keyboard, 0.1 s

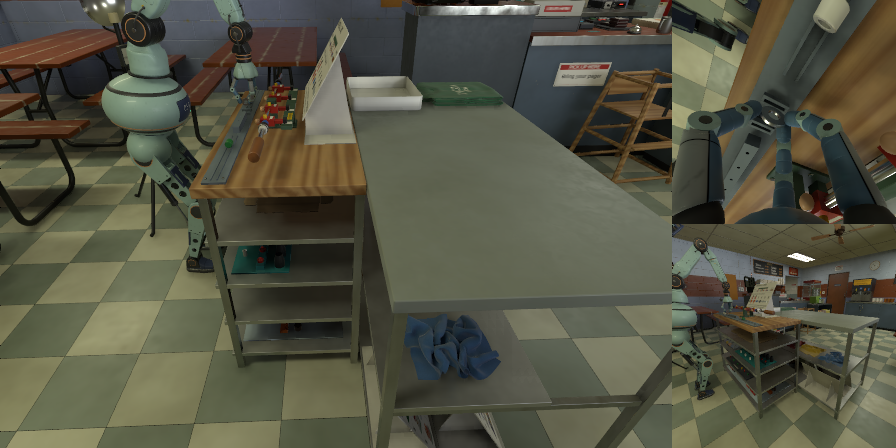R -359 457 1579, 0 100 0, 100 0 4, 20, tips 0 -37 146, 8 5 147, -7 4 147. Base. Camera 1332, 0 56 83, 100 0 0

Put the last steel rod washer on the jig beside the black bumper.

> r2 x15 middle -1 0 0
